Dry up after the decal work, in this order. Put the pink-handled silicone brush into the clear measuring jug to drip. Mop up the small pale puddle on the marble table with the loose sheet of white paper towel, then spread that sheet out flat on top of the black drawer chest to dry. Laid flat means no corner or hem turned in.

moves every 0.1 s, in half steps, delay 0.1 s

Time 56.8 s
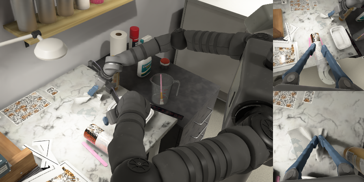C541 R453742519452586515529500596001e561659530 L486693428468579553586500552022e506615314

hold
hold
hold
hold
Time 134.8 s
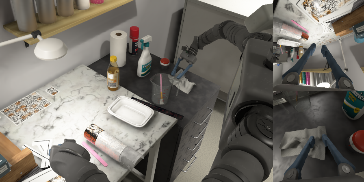C541 R577759587447568449431500572028e627660559 L450693391474571566404476489022e524630289

R488504512
R488504512500500500500
R488504510
R491502509
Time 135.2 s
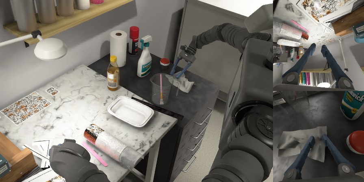C541 R576759589448568449431500572028e626663559 L450693391474571566404476489022e524630289

R496496505
R497486501
R499462502
R500444500
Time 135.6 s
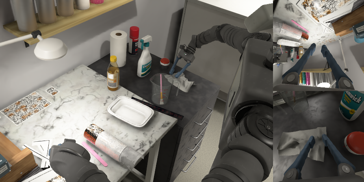C541 R575758590448568449430500572028e625664558 L450693391474571566404476489022e524630289

R502450501
hold
hold
hold
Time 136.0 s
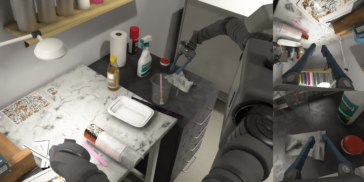C541 R575751590448569449431500572028e630655561 L450693391474571566404476489022e524630289

hold
hold
R501496498499506497540
R504492497500514496540
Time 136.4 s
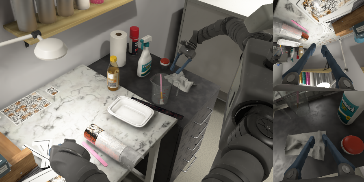C541 R575751590447568449431500572028e630655561 L450693391475571566404476489022e524630289

R508484493499526493540
R511480487500536491540
R512478484501542489540
R513480482499544488532
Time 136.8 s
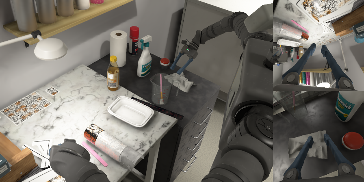C541 R576749589444571457442503581054e639648561 L450693391475571566404476489022e524630289

R514484480499546488500
R517488479499546488500
R518490477499546488500
R519494478500546487500
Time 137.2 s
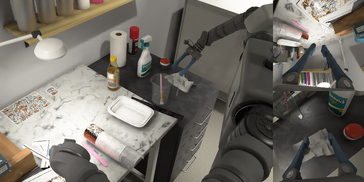C541 R579746585439575474468507595073e658638558 L450693391475571566404476489022e524630289

R520498477500546487500
R520500477500546487500
R523500476499548488500
R523500476499546488500
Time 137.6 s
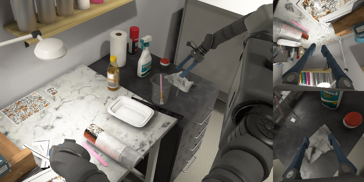C541 R582746581440579488491508599073e666634555 L450693391475571566404476489022e524630289

R522500477501544489500
R520500481501540489500
R515498483500536491500
R513498486499528493500
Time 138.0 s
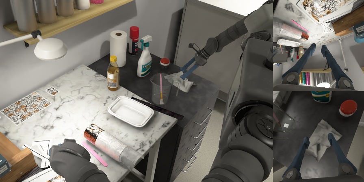C541 R586746578445583503516507598073e669628553 L450693391474571566404476489022e524630289

R509500486498522495500
R509500486497520496500
R508500488500518496500
R509500486500520496500
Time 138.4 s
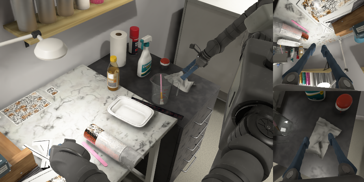C541 R588746576448585511531507595073e661618555 L450693391474571566404476489022e524630289

R513502482499526493500
R517504479498534490500
R521504475499540488500
R524504474500544487500
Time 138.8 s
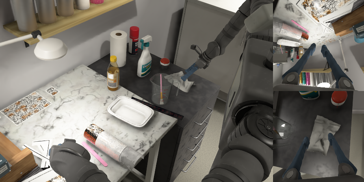C541 R589746573453587517544506590073e653613557 L450693391474571566404476489022e524630289

R526506475500546487500e427478509
R525510476500544487500
R523520480499536488500
R519530483500526491500
